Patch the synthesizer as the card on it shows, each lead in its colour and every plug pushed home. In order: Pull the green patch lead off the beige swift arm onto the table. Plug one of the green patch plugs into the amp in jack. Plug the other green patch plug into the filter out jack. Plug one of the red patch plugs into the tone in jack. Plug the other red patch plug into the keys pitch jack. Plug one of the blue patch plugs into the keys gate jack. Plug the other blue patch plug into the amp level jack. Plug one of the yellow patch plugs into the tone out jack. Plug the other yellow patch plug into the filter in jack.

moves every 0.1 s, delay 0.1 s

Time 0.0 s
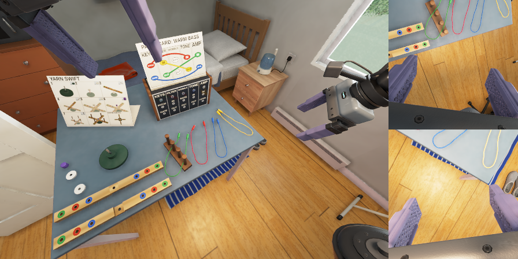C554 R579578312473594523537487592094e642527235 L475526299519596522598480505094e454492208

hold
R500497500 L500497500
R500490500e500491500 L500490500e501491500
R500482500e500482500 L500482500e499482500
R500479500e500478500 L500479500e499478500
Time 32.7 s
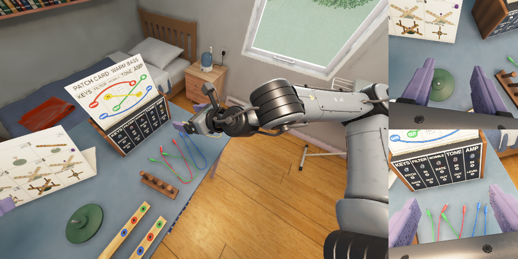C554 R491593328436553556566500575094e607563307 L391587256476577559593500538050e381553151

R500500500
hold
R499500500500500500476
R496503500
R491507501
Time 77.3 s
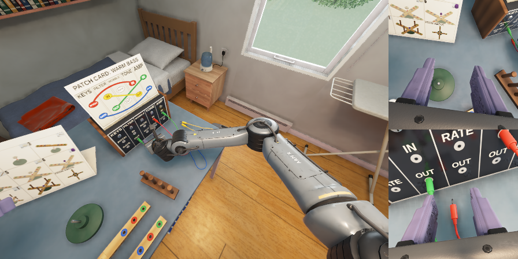C554 R440656343444556561574500567046e557599312 L391587256476577559593500538050e381553151

R500501499
hold
hold
R500501502500500500476
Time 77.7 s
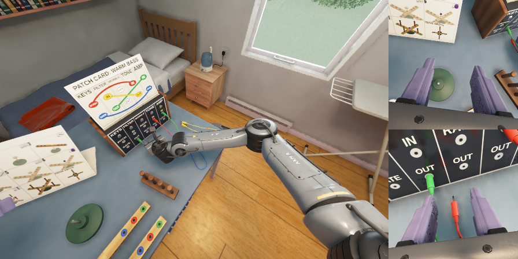C554 R440657343444556561574500567046e556600312 L391587256476577560593500538050e381553151

R500501504
R500502505501500501500
R500503505
R500507505
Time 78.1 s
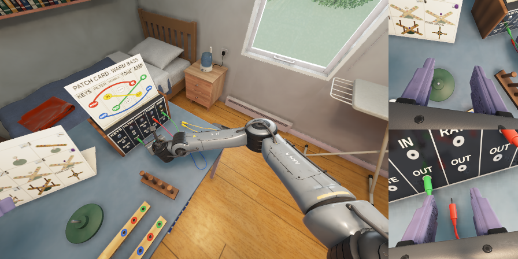C554 R440658344444556561574500567039e556600312 L391587256476577560593500538050e381553151

R498512504
R497519502
R496522501
R494514497
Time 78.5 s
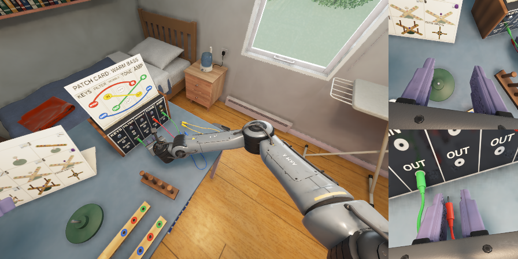C554 R439665346444556561574500567022e555601311 L391587256476577560593500538050e381553151

R493505494
R496501496
hold
R500500500
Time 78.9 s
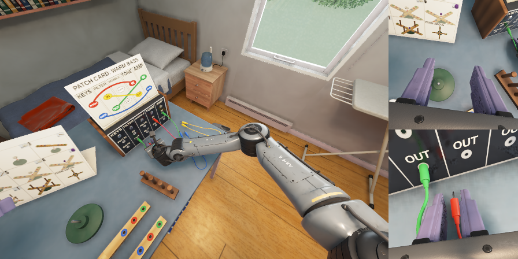C554 R437667344444555562574500567022e552603310 L391587256476577560593500538050e381553151

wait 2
R499503500
R499507500
R500509500
R501508500
